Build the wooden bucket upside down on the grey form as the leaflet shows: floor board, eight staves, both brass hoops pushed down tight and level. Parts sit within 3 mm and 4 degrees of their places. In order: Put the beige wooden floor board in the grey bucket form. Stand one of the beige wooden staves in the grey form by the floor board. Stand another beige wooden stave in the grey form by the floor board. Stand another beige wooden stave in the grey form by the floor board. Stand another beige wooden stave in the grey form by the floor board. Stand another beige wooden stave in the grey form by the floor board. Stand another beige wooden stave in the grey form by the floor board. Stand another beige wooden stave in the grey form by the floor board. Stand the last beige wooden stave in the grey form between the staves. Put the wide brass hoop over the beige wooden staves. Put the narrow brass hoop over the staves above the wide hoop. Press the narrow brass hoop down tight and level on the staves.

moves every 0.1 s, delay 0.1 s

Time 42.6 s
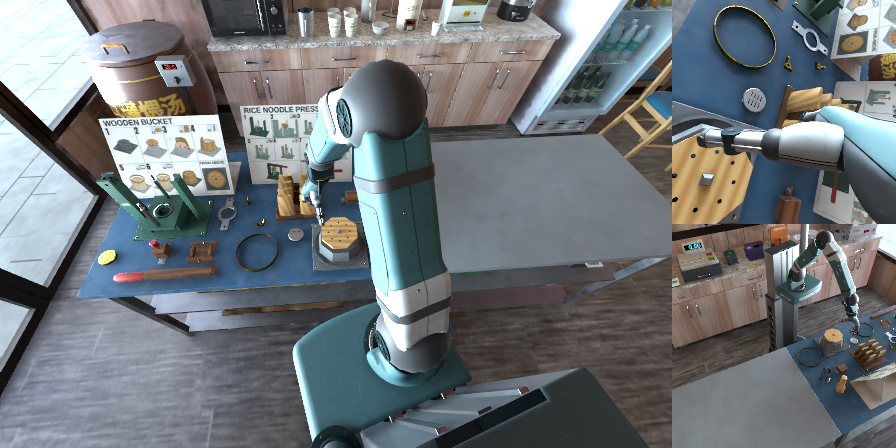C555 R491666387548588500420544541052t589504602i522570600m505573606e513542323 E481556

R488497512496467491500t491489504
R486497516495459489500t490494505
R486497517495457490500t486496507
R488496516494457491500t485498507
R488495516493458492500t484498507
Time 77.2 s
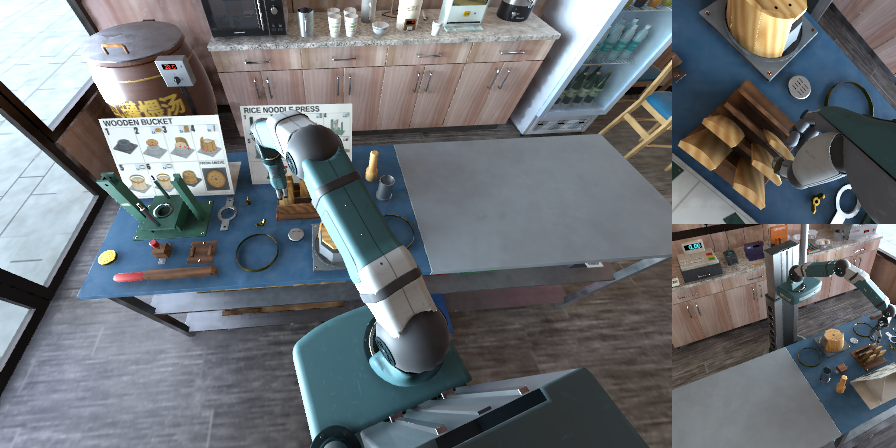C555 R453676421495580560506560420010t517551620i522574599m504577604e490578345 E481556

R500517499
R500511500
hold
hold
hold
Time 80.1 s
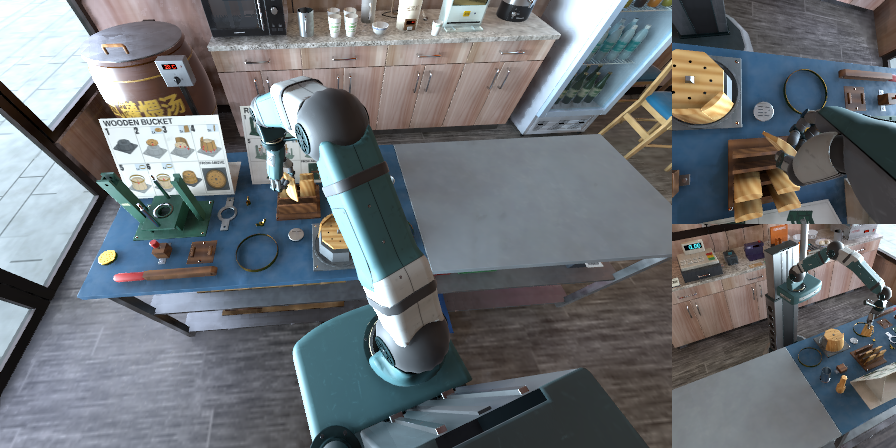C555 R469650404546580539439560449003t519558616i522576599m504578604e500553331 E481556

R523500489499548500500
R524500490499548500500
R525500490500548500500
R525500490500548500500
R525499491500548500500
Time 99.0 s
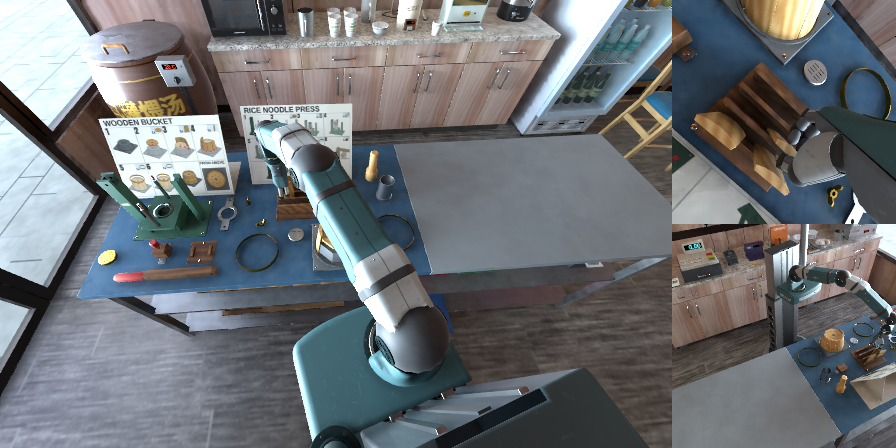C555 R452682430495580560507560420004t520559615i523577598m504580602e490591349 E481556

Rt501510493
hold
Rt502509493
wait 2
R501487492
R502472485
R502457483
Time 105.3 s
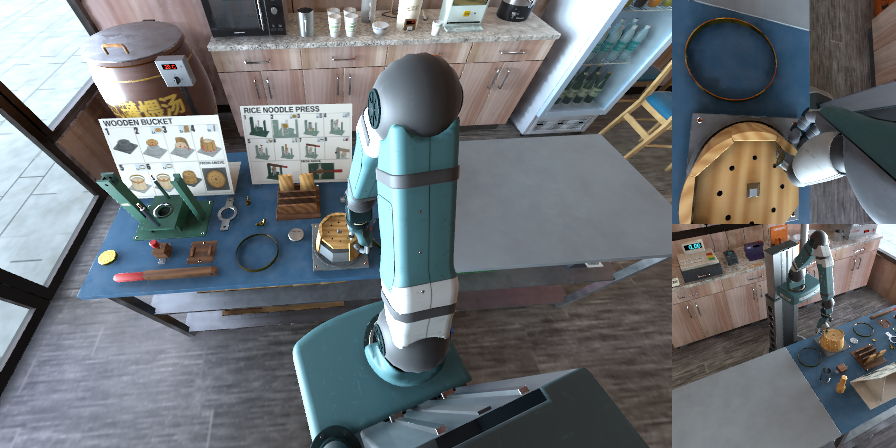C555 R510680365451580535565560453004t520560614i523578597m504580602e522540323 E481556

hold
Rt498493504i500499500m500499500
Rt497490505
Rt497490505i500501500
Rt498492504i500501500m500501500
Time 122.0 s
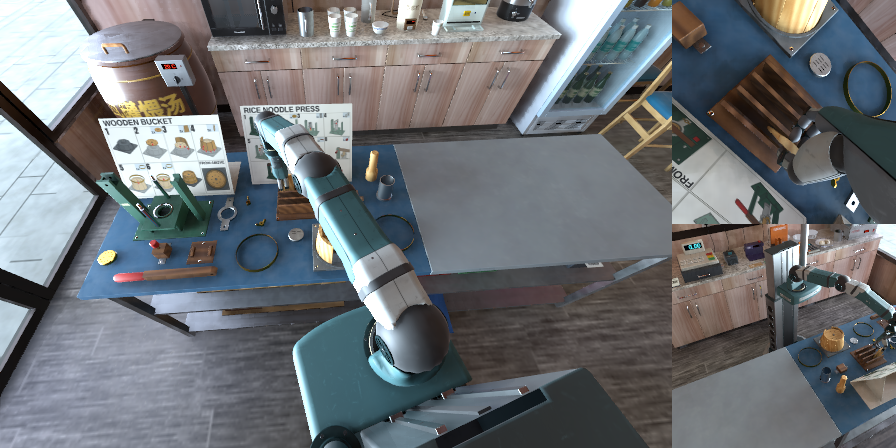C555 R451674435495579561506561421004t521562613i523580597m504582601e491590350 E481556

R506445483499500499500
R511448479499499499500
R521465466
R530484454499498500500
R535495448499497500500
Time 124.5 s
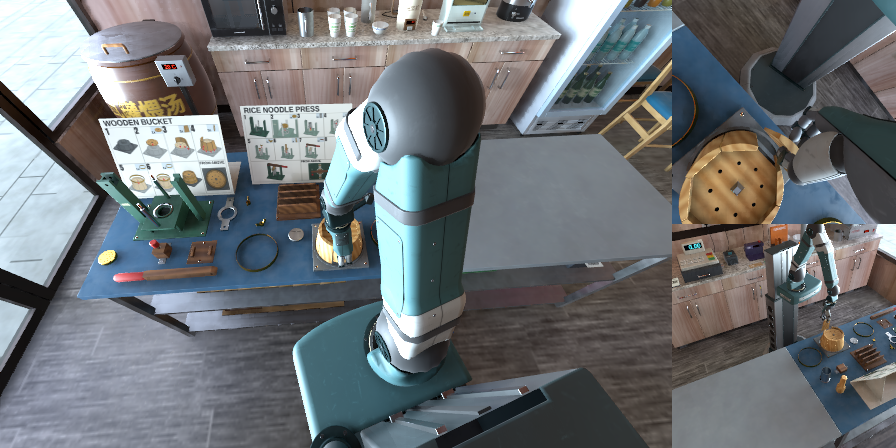C555 R503668356490580560513561422004t521563613i523581597m504582601e519532306 E481556

R498519502
R498524503
R499522504
R500514507
R499507510
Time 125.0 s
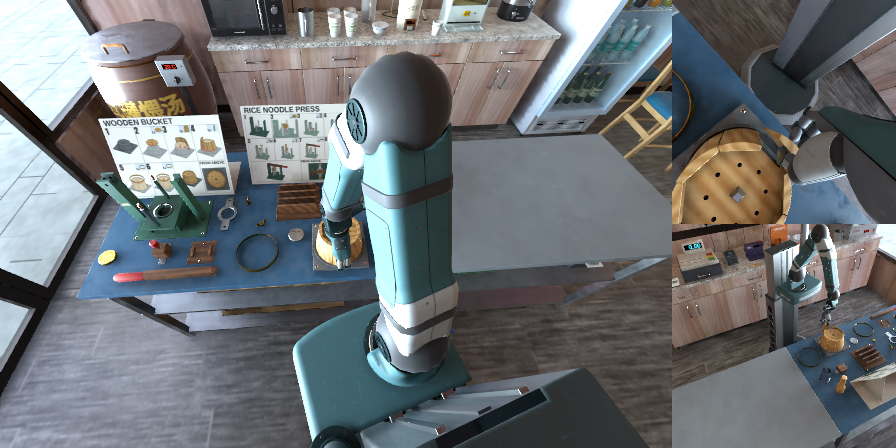C555 R503677358490580560513561421004t521563613i523581597m504582601e514538316 E481556

R499503511
R499501509
R500502507
R500503505
R500502504
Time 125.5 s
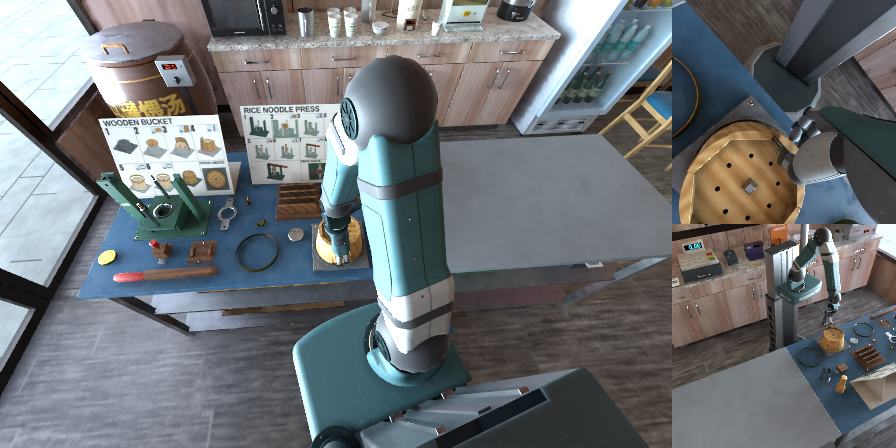C555 R502679362490580560513560421004t521563613i523580596m504582601e514540319 E481556

R500501502
hold
hold
Rt498492505i500499500m500499500
Rt497490506
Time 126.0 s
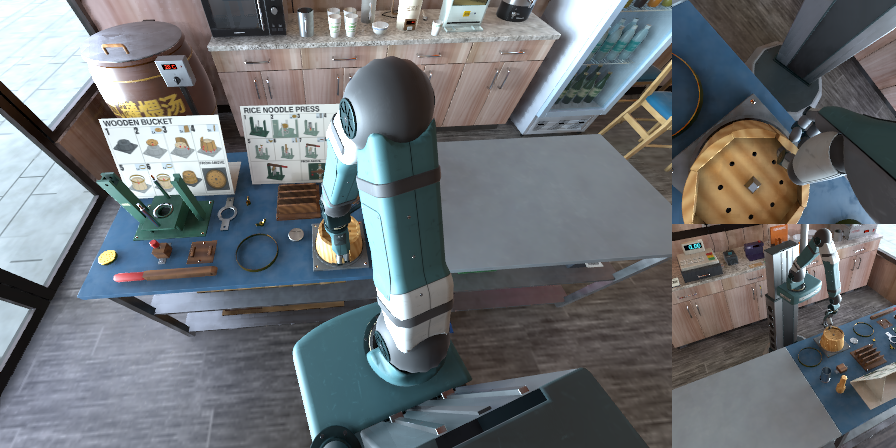C555 R502679363490580560513561421004t521562613i523580596m504582600e514540320 E481556

R500500500t497490506i500501500
Rt499495503i500501500m500501500
Rt500501500
Rt501503498
Rt501503498
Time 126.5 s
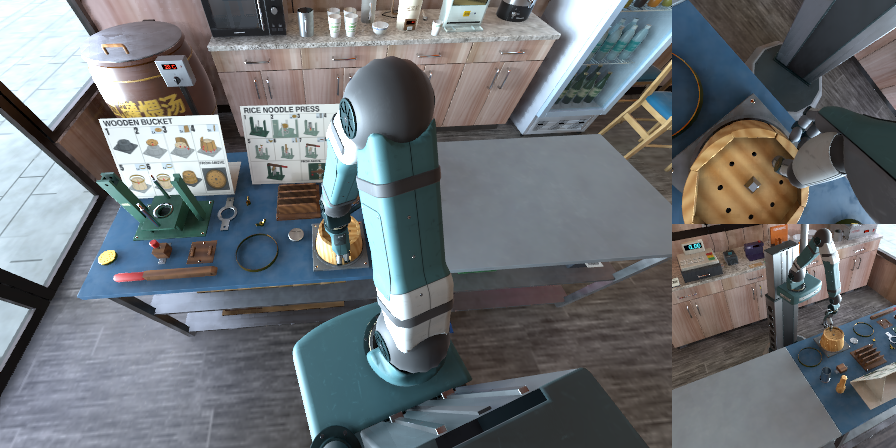C555 R502679363490580560513561422012t518554619i523580596m504582600e514540320 E481556

hold
Rt500501499
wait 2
R500484500
R501468501500503500500
R505461502503514502500
R510464505506527504500
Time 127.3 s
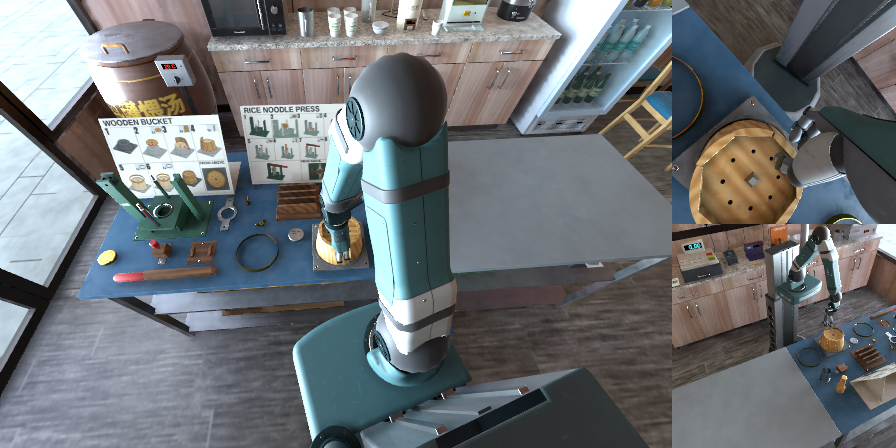C555 R503671363492579561510561421010t519556617i523580596m504582600e518534311 E481556

R513469507508535505500
R513475507508536506500
R508486504505524505500
R503495502502509502500
hold
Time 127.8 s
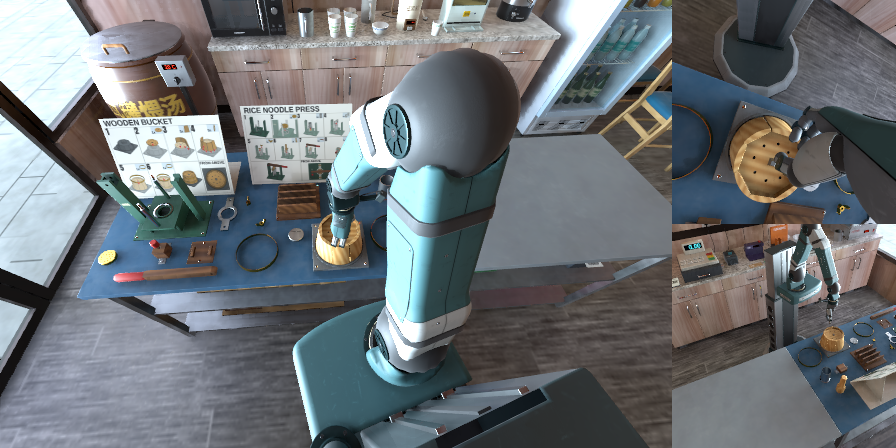C555 R509658366519572567467568435010t519556617i523580596m504582600e523530301 E481556

hold
hold
Rt499493503i500502508m500500502
Rt497474509i499509522m500505510
Rt497452510i498519526m500514519
Rt498447504i499526515m500520520
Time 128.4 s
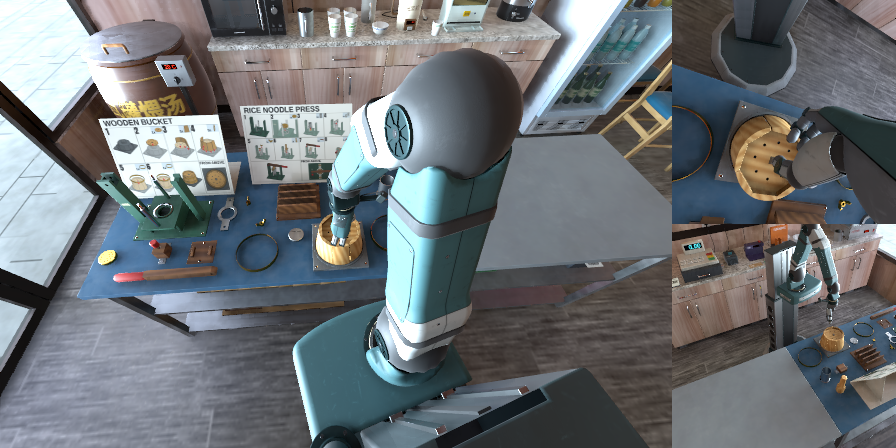C555 R509658366518572567467569435032t517540624i522588614m504586608e523530300 E481556

Rt499457497i499510506m500513512
hold
Ri500499501m500504502
hold
hold
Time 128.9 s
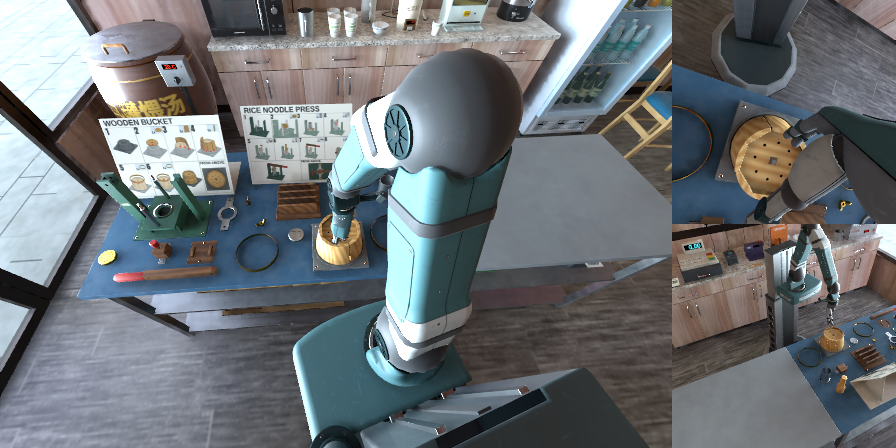C555 R509658366518572567468568435096t515489623i521604625m504605625e523530300 E481556

hold
R509503508505518504500t500511502i500493501m501493500
R518506517509536509500t500516502i500488501m501488500
R522507521511544512500t500514501m500489500
R522507521512544514500t500509499i500494498m500489499
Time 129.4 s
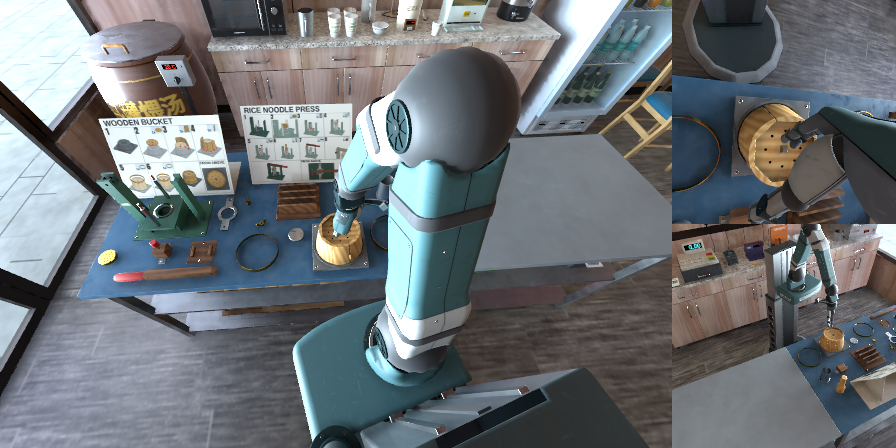C555 R515660371538569562439569461076t515503625i521592627m504596626e524531304 E481556

R522506521512543515500t500508499i500493499m500489500
R523506522512542517500t500511500i500490500m500488500
R524506522512542518500t500512500i500488500m500488500
R525505522512542519500t500511500i500488500m500488500
R526505522513541521500t500509500i500488500m500488500
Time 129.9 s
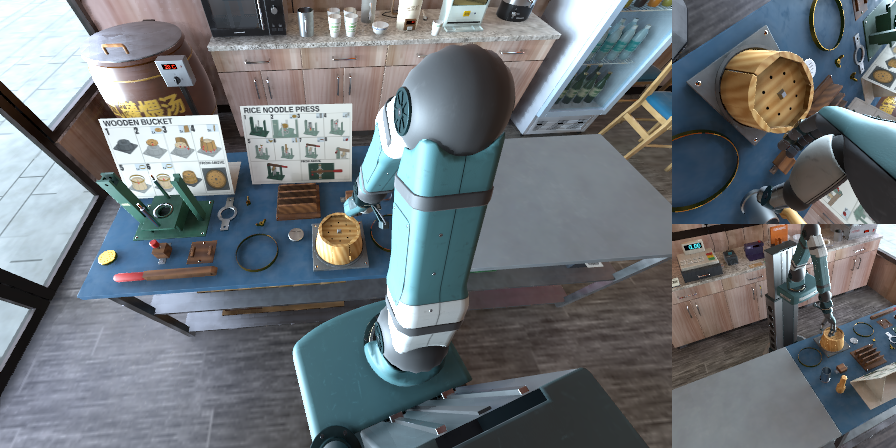C555 R528663382556573539417546533044t515518625i521578626m504577625e527534311 E481556

R527505522514540522500t500509500i500488500m500488500
R527505522515539523500t500509500i500489500m500489500
R528505522515537524500t500505500i500494500m500495500
R529506521516536525500t500504500i500496500m500497500
R530506521517535526500t500502499i500497499m500498499
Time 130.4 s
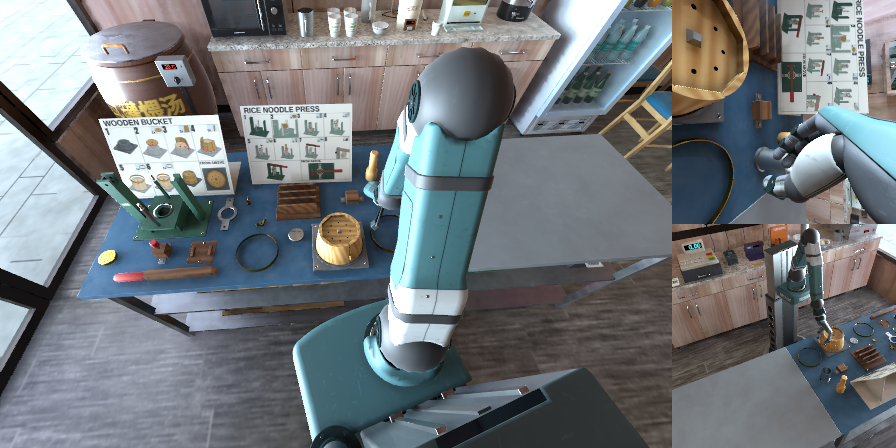C555 R541667392542587524451500587020t515528625i521564626m504564626e533538321 E481556

R530507520518534528500t501509498i500493498m500496499
R531510520518533529500t500503499i500498499m500499499
R530522520511530528500t500506498i500496499m500498499
R528535519501527527500t499497501i500504501m500501501
R519550515484518520500
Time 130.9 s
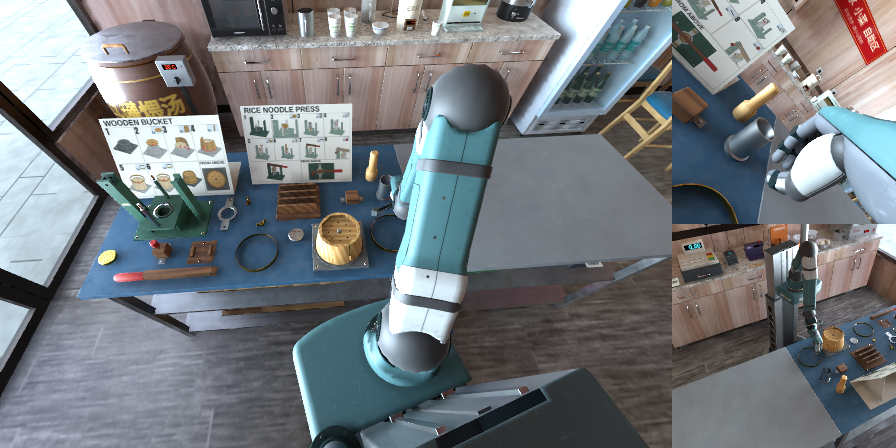C555 R554677403510596527515472595010t515535623i521559624m504561624e543550335 E481556

R509554509473508512500
R503536503479502506500
R502513500
hold
hold
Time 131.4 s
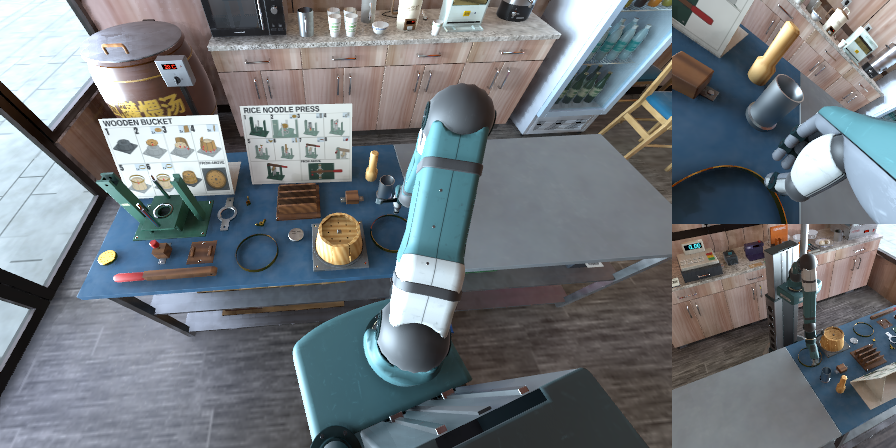C555 R556692404499600500523500597016t515531624i521563625m504562626e546558342 E481556

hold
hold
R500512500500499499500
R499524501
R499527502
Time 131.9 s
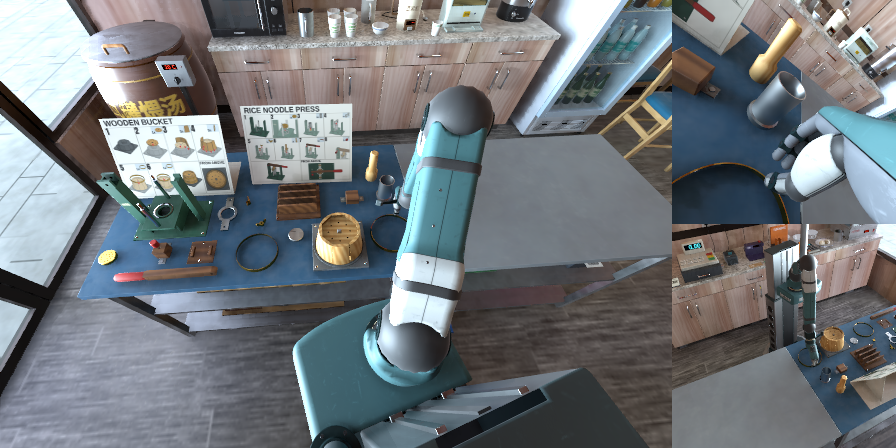C555 R556697405500600500522500597016t515531624i521563625m504562626e546562345 E481556

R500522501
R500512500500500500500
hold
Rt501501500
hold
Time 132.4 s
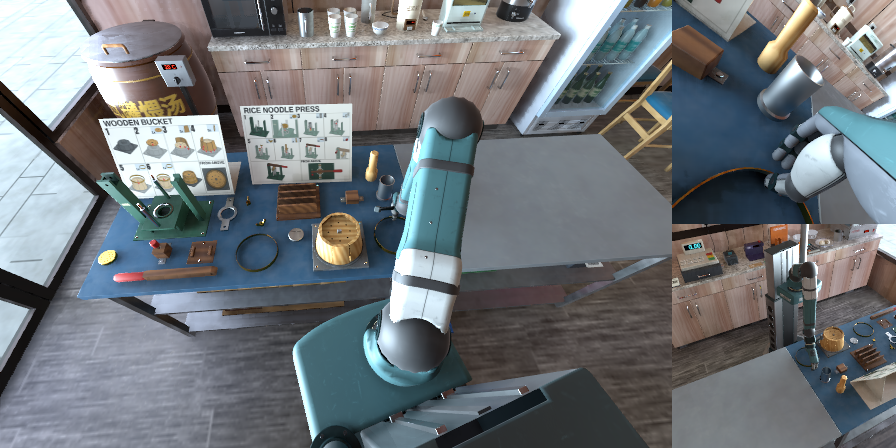C555 R556702405500600500522500598017t514530624i521563625m504562626e547566348 E481556

hold
Rt502502500
hold
R502501499
R508501497500502500500
R515501495500503500500
R518502494500504500500
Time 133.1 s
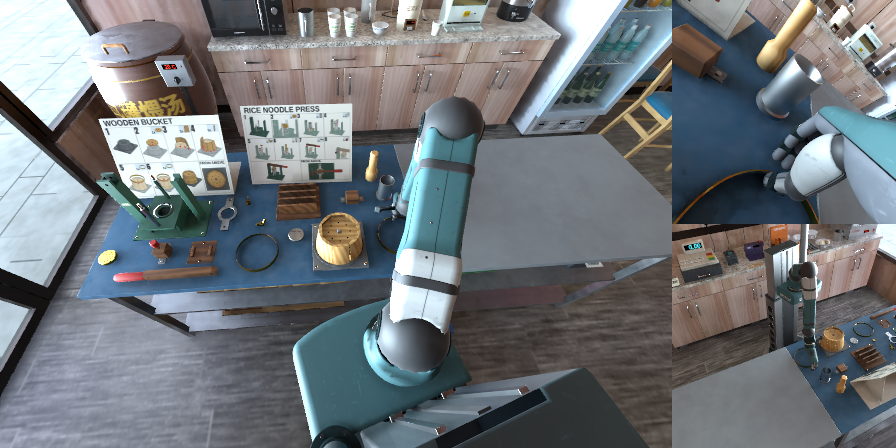C555 R558702404500600500524500597016t517531625i521563625m504562626e549566347 E481556

R516502494500504500500t499501500
R510502496
Rt498499500m500501500
R502502499t497498500
hold
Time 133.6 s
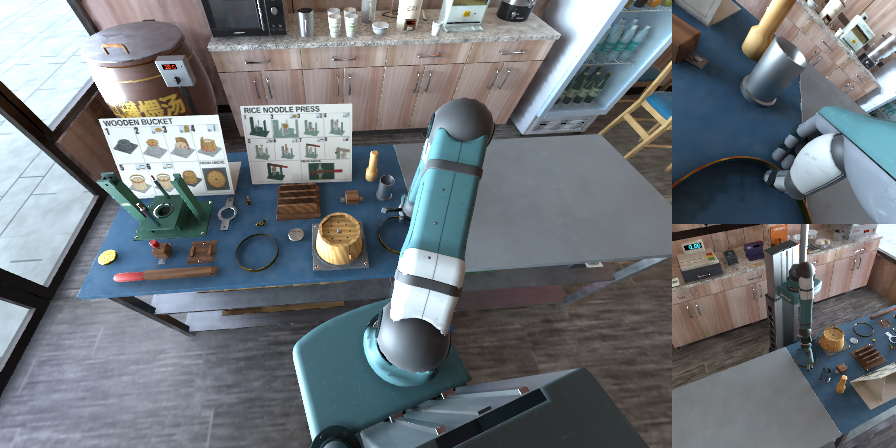C555 R563702402500600500528500596014t516533624i521563625m504562625e551566347 E481556

Rt498503500i500496500m500495500
hold
Rt499504500i500495500m500495500
Rt500504500i500495500m500495500
Rt499504500i500495500m500495500
Rt499505500i500495500m500495500
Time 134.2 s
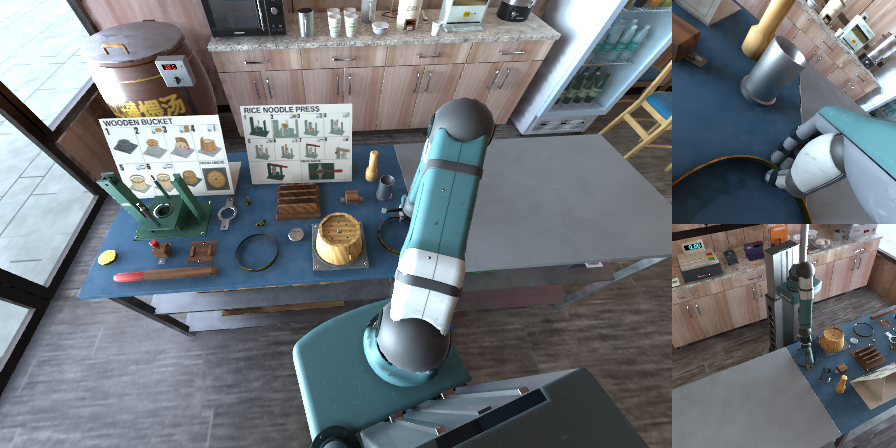C555 R563702402500600500528500596005t516535625i521557625m504555626e551566347 E481556

Rt499506500i500495500m500496500
Rt499506500i500496500
Rt500511496i499494497m500497498
Rt502524489i498487493m500492495
Rt504535480i498480488m501488492
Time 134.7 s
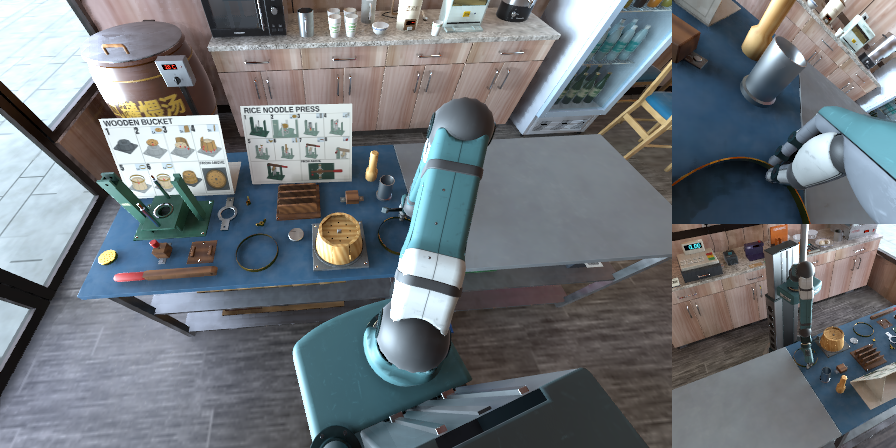C555 R563702402500600500528500596000t515539625i521551625m504552625e551566347 E481556

Rt505535480i499479488
Rt505534481m500488494
R500496500i498479489
R500479500i498480489
R500462500m497487493
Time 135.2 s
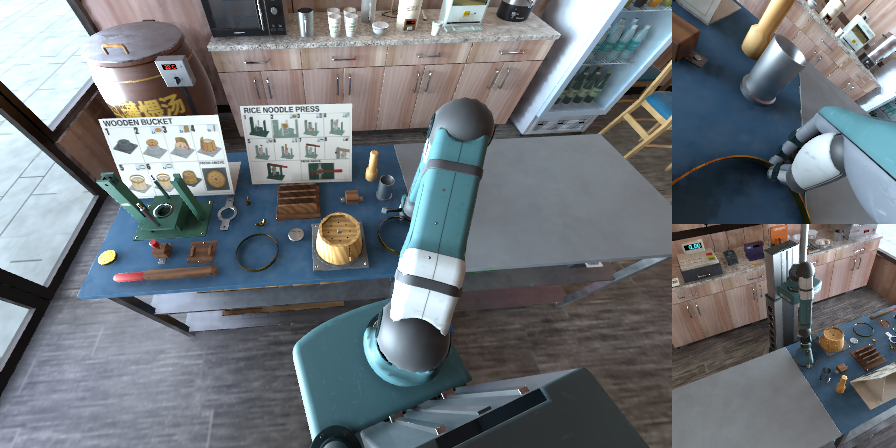C555 R563701402500600500528500596000t516540624i521550624m509551625e550563345 E481556

R500453499
R497452500
R492453499499498500500t505535481m503490494
R483454497499496500500
R471460495500494500500
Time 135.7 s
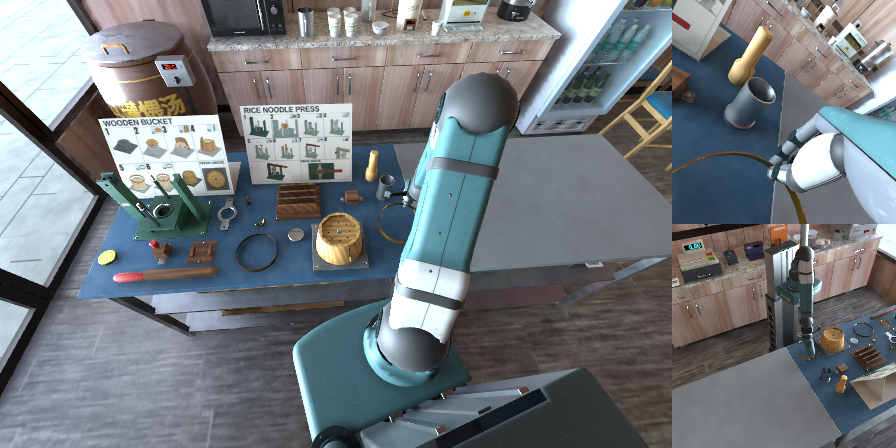C555 R561677402500600500526500597000t516540624i521550624m504550625e544546330 E481556

R459469494500491500500
R450481493500489500500
R444490492500488500500
R440496492500487500500
R439499492500486500500
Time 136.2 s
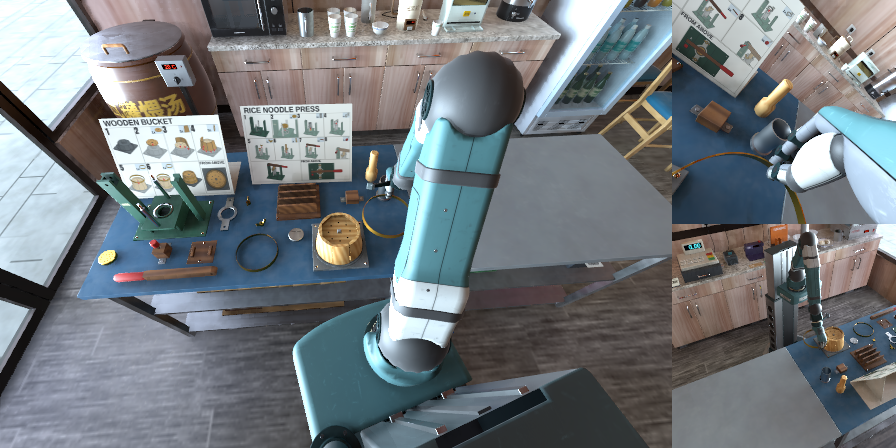C555 R538665398501600501508499600000t517540624i521550624m506550625e534538321 E481556

R438501491500486501500
R438501491500486501500
R437500491500485501500
R440502491500486501500
R449508492500489501500
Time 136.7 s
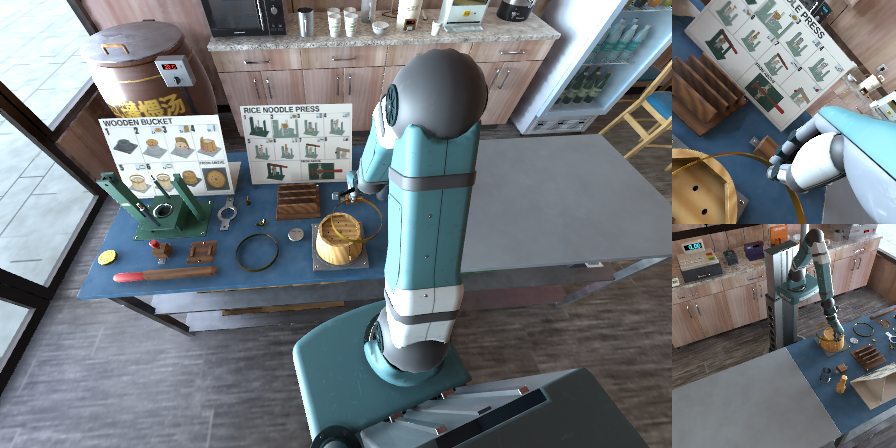C555 R508665393501600502483498598000t517540624i521550624m506550625e523538319 E481556

R462512494500492501500
R479509497500495500500
hold
R497500499
hold
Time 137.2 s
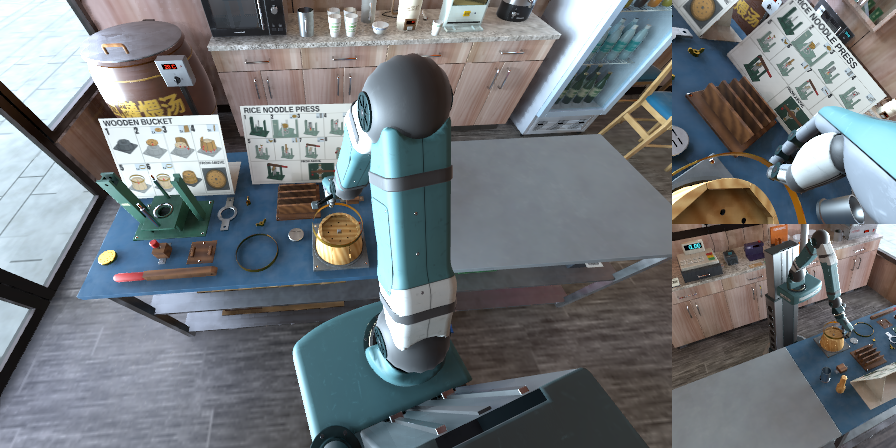C555 R496669392500600502473498596000t517540624i521550624m506550625e518540322 E481556

hold
R501506501501498499500
R502512502503496498500
R501515502503497498500
R501514501
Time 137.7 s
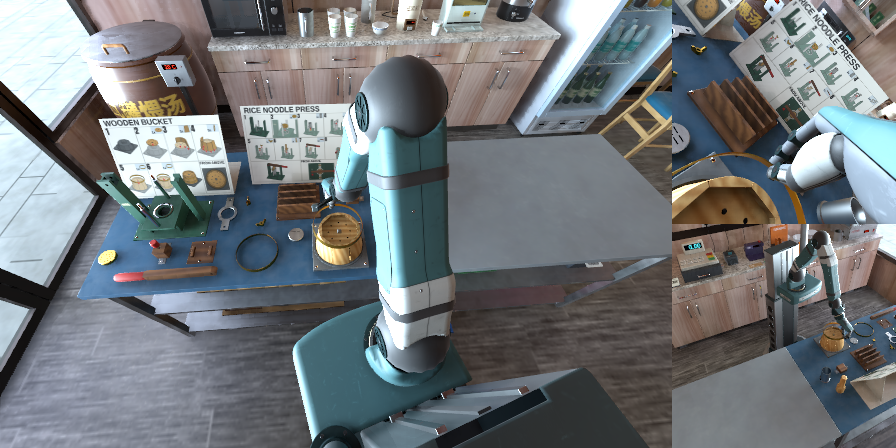C555 R496672392502600505469496595000t517540624i521550624m506550625e518542325 E481556

R500513500t503535481i498481490m499489494
R500513500
R500508500
hold
hold
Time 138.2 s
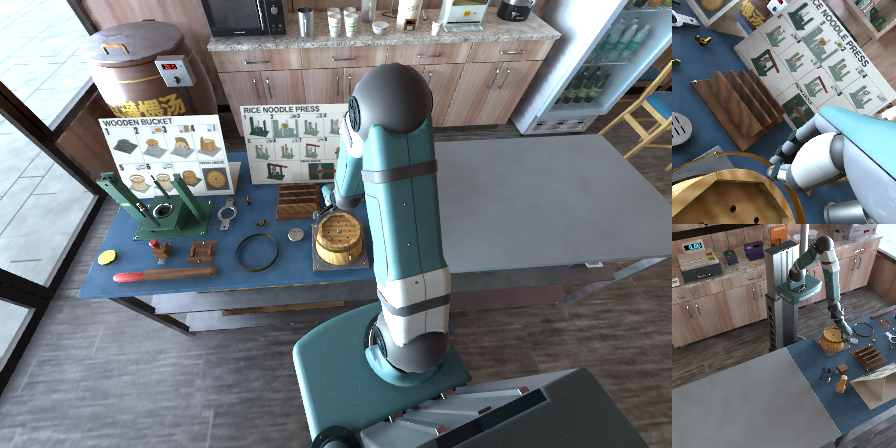C555 R496678392502600506469495595000t516540624i521550624m505550625e517546329 E481556

hold
hold
R500500500t501519492i499490495m500494497
Rt500501500i500499500m500499500
Rt500498500i500502500m500502500
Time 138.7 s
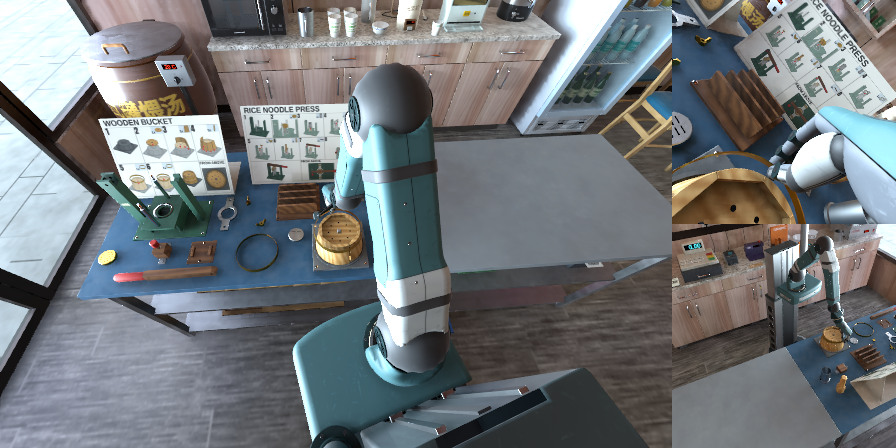C555 R496678392502600506469495595000t516540624i521551625m505550625e517546329 E481556

Rt500497500i500504500m500504500
Rt500495499i500507500m500510500
Rt499494499i500508500
Rt499494500i500505501m499505501
Rt499493501
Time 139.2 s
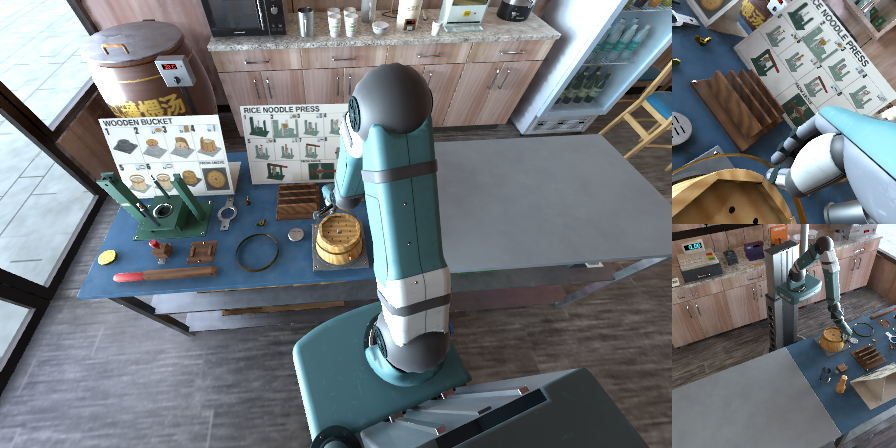C555 R496678392502600505469495595009t516536623i521559625m505560625e517546329 E481556

Rt498493501
hold
R501499499t498492502
R501498498
R501494497t498492502m500501500
R501491496
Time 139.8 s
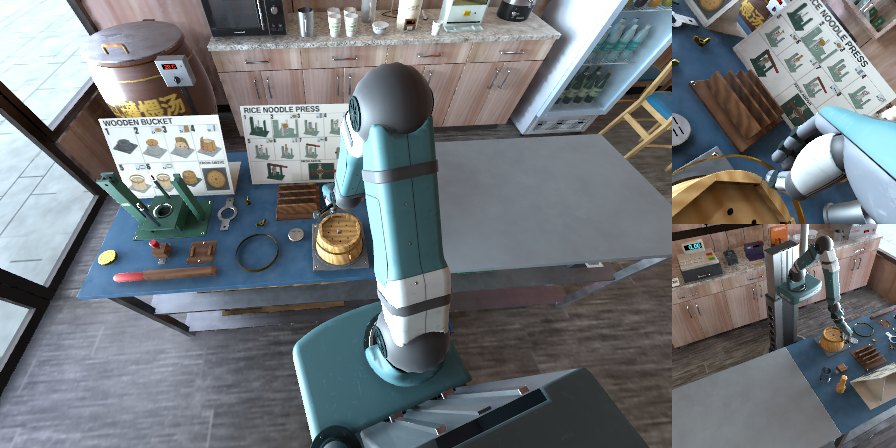C555 R496677392502600506469495595012t515533624i521560626m504560626e517545328 E481556

R501487496t499492502
R501484497
R500485499t501503500
R500492499t501506499
Rt501506499
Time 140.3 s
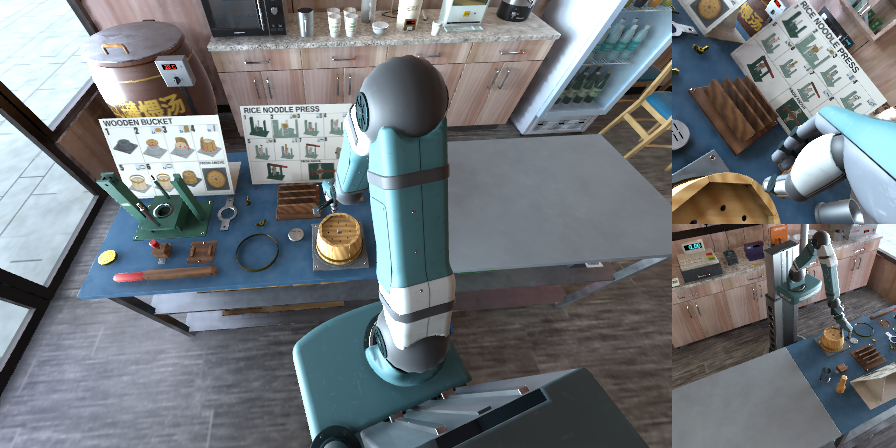C555 R496670391502600505469495595016t515530625i521560626m504561626e518541323 E481556

hold
hold
R509502506486508500500t500503499i500498499m500498499
R517505512471516500500t501508497i500494498m500496498
R521506515464521500500t500503499i500498499m500499499
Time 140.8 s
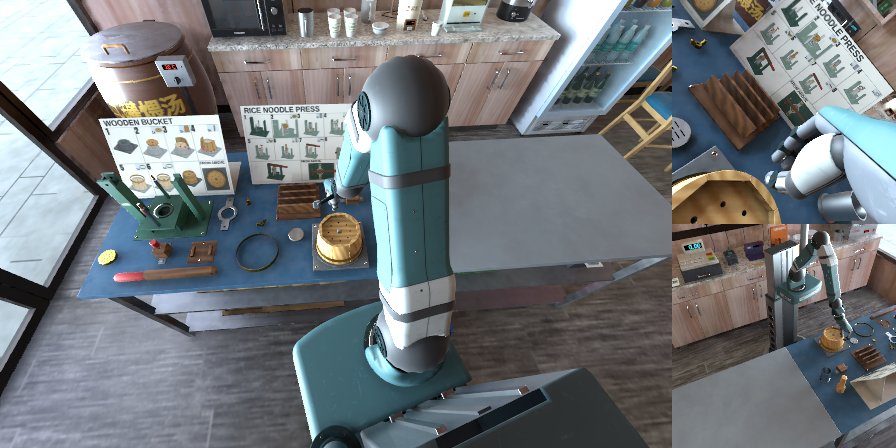C555 R499671393502599486480515597008t515536623i521558625m504559625e519542326 E481556

R522509514465522499500t501507498i500496499m500498499
R521518511469520498500t501513496i500492498m500496499
R517531509474517497500t502517493i500489496m500494498
R510544505485510498500t501512495
R504549501t499491504i500505502m500504502
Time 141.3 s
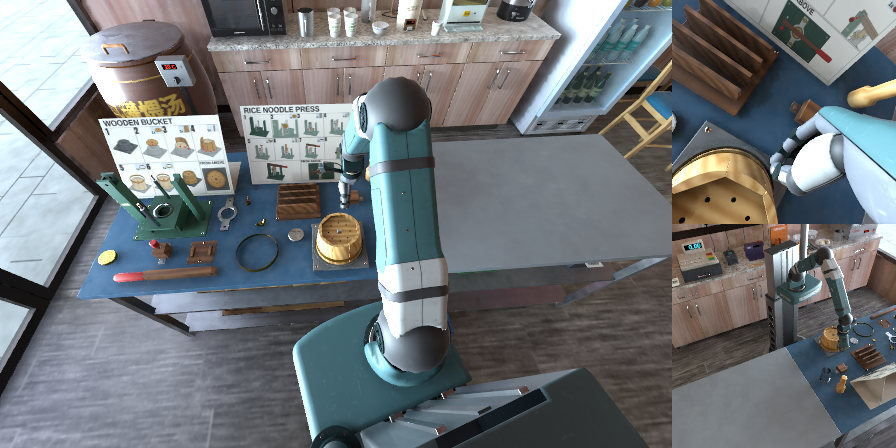C555 R508683396492580441510560580000t516545620i522553624m504553623e521559344 E481556

R500537498500500500500t499490504i500506502
R500521498t500492503i500505501
R500510500
R500507500
Rt500498500
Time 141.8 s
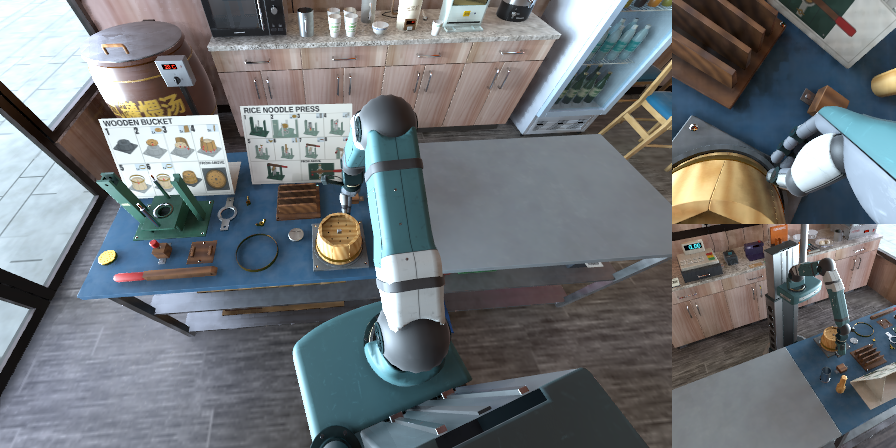C555 R508695396492580441510560579007t515537624i521559625m504558625e520567349 E481556

R500500500
R500494500
R497488502500497500500
R480488505500483500500
R461492505500467500500
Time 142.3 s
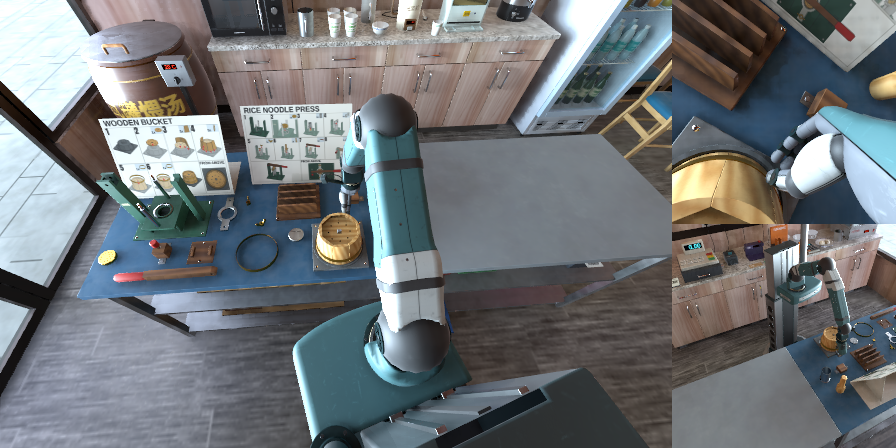C555 R505692397498580440502560580008t515535624i521559625m504558625e518565348 E481556

R451496498500458500500
R452498488500456500500
R457499477500457500500
R461499469500457500500
R468500461500457500500
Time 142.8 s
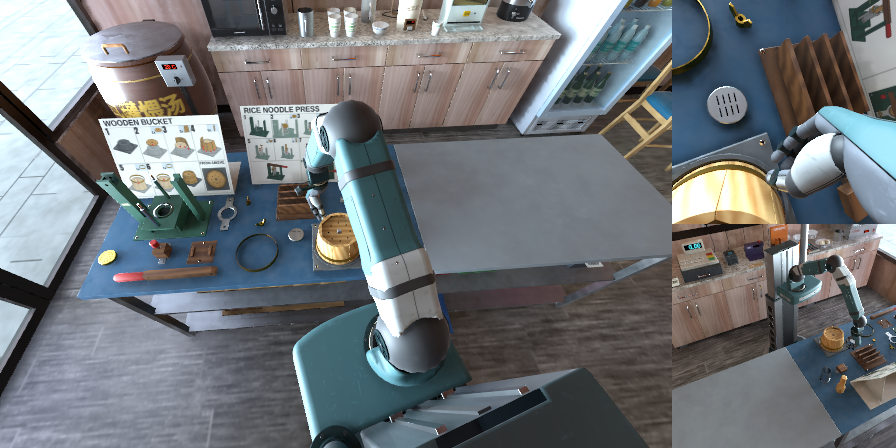C555 R483691390541580456445560559009t515535624i521559625m504558625e503565344 E481556

R476500455500458500500
R485500452500458500500
R494499450500457500500
R504500450499457499500
R513500451499457499500
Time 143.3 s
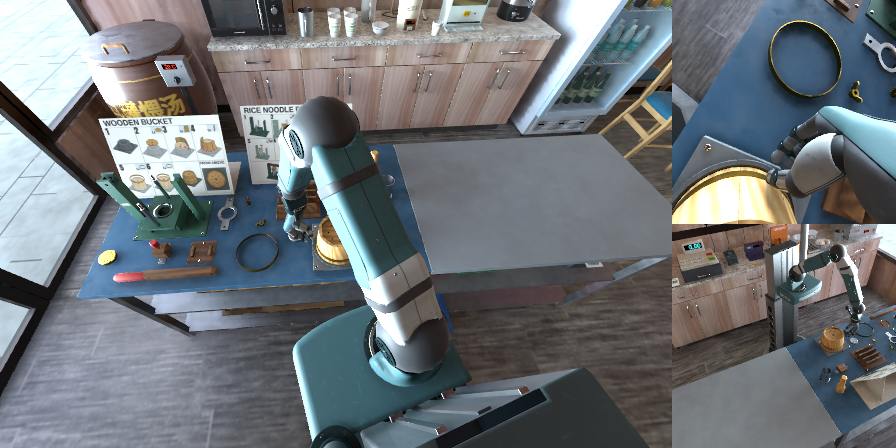C555 R478691366560580498420560503009t515535624i521559625m504558625e495556331 E481556

R522500457500457500500
R531501463500457500500
R539503472499458499500
R541505481499460499500
R527507490500474500500
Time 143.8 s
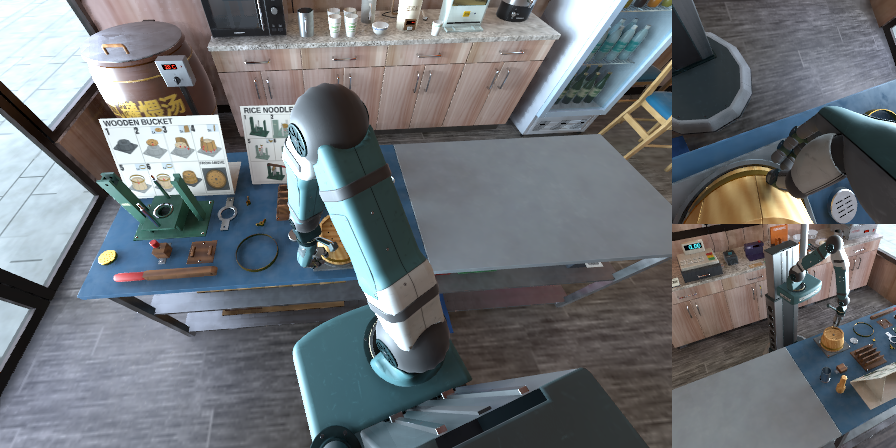C555 R493692351545580540440560447007t515537624i521559625m504558625e499548325 E481556

R510509497500490500500t500498501
R501510501
R500508501t499497501
hold
R500501501t498496501
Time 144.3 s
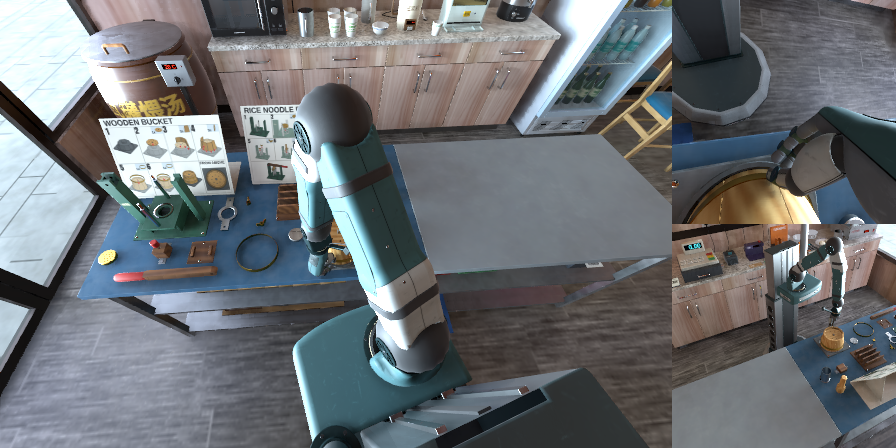C555 R496695350541580544445560442006t516537624i521559625m504558625e499550328 E481556

R500495501t499496501
R500489500t499495501
R500491499
R500496500t499496501
hold
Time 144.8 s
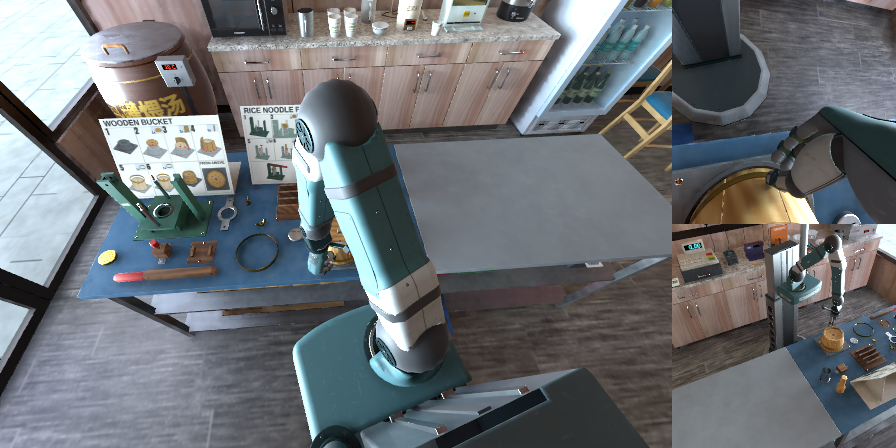C555 R496692349541580544445560442010t515534624i521559625m504558625e500548325 E481556

Rt499498501
R501501500500498500500
R506503497500485500500
R512505493500471500500
R516507492500463500500t499498500
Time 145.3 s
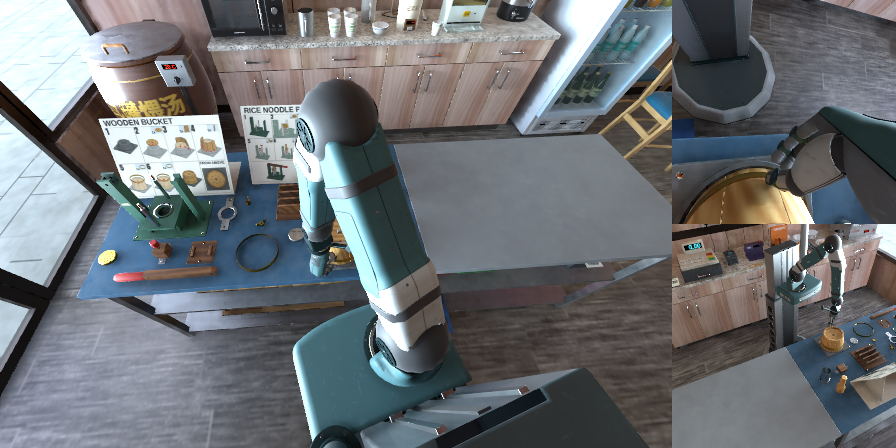C555 R498693348531580552458560432009t515534625i521559625m504558625e501548326 E481556

R517507492500462500500
R517508492499463500500t500502499
R516509493499466500500t501502499
R511513497500477500500
R504515501500490500500
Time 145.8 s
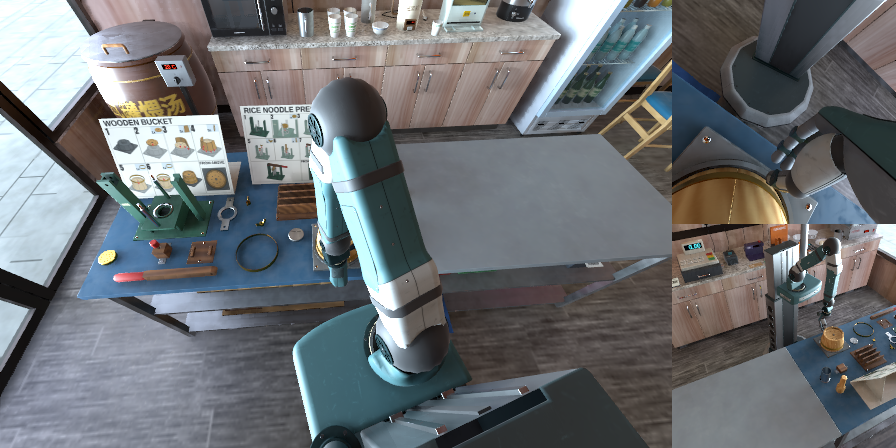C555 R504698345497580560504560420009t515535624i521559625m504558625e504551331 E481556

R501510502
R500504501
R500500500500500500500
hold
Rt500501500
R500500502
